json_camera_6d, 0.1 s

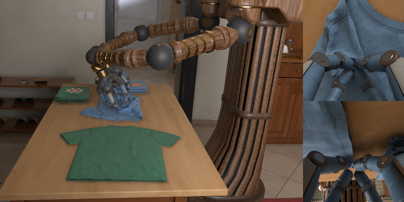R -150 -61 1827, 57 75 32, 56 -65 52, 14, tips 0 -19 176, 14 0 174, 0 15 175, -15 0 174. L -164 27 1570, 40 85 34, -6 39 -92, 13, tips 0 18 176, 15 1 174, 0 -15 174, -15 0 174. Base. Camera 584, 5 -94 -33
{"right": {"position": [-0.150, -0.061, 1.827], "rotation": [-0.603, 0.119, 0.789, 0.556, -0.646, 0.522], "gripper": 0.014, "thumb": [0.000, -0.019, 0.176], "index": [0.014, 0.000, 0.174], "middle": [0.000, 0.015, 0.175], "ring": [-0.015, 0.000, 0.174]}, "left": {"position": [-0.164, 0.027, 1.570], "rotation": [0.916, -0.344, -0.208, -0.061, 0.392, -0.918], "gripper": 0.013, "thumb": [0.000, 0.018, 0.176], "index": [0.015, 0.001, 0.174], "middle": [0.000, -0.015, 0.174], "ring": [-0.015, 0.000, 0.174]}, "base": [0.000, 0.000, 0.000]}

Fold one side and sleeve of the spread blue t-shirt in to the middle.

{"right": {"position": [-0.152, -0.061, 1.827], "rotation": [-0.603, 0.119, 0.789, 0.556, -0.646, 0.522], "gripper": 0.035, "thumb": [0.000, -0.027, 0.179], "index": [0.026, 0.000, 0.179], "middle": [0.000, 0.026, 0.179], "ring": [-0.027, 0.000, 0.179]}, "left": {"position": [-0.166, 0.027, 1.569], "rotation": [0.915, -0.343, -0.211, -0.061, 0.400, -0.915], "gripper": 0.034, "thumb": [0.000, 0.026, 0.179], "index": [0.026, 0.000, 0.179], "middle": [0.000, -0.026, 0.179], "ring": [-0.026, 0.000, 0.179]}, "base": [0.000, 0.000, 0.000]}
